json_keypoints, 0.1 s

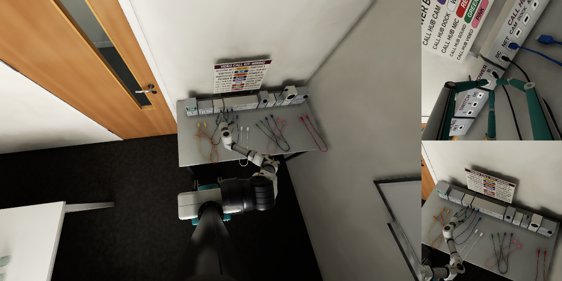R 694 -184 71, 91 0 -41, -41 0 -91, 24, tips 0 -18 199, 16 9 200, -16 9 199. Base. Camera 32 -15 1203, 36 -4 -93, -13 -99 0
{"arm": {"points": [584.9, -183.4, 120.1, 703.5, -183.6, 91.3, 685.5, -183.6, 51.0], "thumb": [0.0, -18.4, 199.3], "index": [16.2, 9.4, 199.7], "middle": [-16.0, 9.1, 199.3]}, "base": [0.0, 0.0, 0.000]}

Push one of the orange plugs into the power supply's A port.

{"arm": {"points": [547.4, -166.0, 121.8, 664.4, -149.5, 91.3, 645.8, -152.4, 51.0], "thumb": [0.0, -18.5, 199.6], "index": [15.9, 9.2, 199.7], "middle": [-15.8, 9.1, 199.6]}, "base": [-0.1, 0.2, 0.000]}
